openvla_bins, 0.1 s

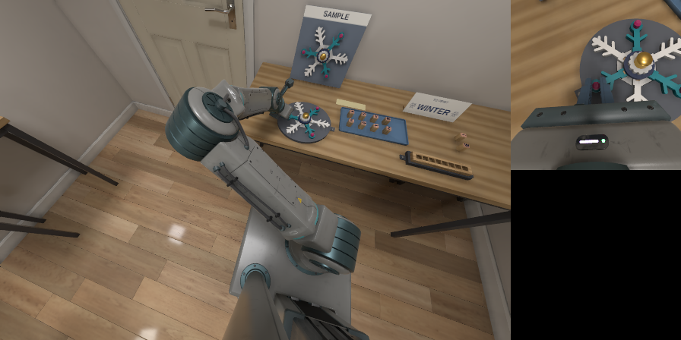R 134 -264 773, 41 -10 91, 77 57 -28, 15. Base. Head 14 63. Camera 1407, 0 -45 -89

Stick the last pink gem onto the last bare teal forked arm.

128 128 128 128 128 128 1 128 128 128 128 128
